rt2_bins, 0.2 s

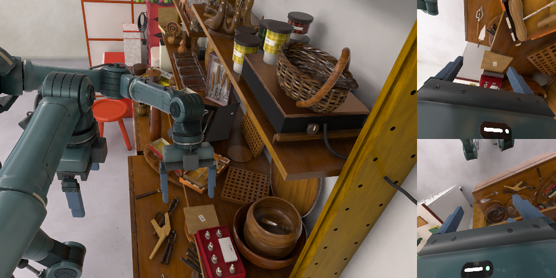R 349 -53 1046, 0 0 -100, 0 100 0, 110. L 552 28 943, 7 -39 -92, 98 18 0, 99. Camera 516 -498 1535, 10 78 -62, 99 -4 10

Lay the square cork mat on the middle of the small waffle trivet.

0 128 128 128 128 128 128 0 144 114 119 128 129 126 26
